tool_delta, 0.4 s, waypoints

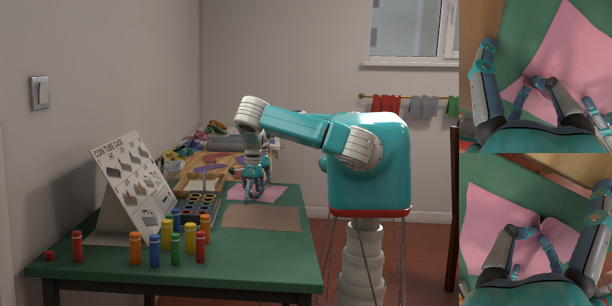R 132 470 1782, 0 100 0, 88 0 -48, 8, tips 0 -7 120, 93 0 111, 0 15 120, -93 0 111. L 92 469 1602, 1 100 1, -94 1 34, 0, tips 0 -1 121, 76 0 121, 0 -14 121, -76 0 122. Base. Camera 481, 0 19 98, 100 -1 0

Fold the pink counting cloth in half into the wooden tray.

R500500503500500500493t500503499i491500506m500495499r508500506 L500500501t500481485i500500500m500527481r500500499 B500500500
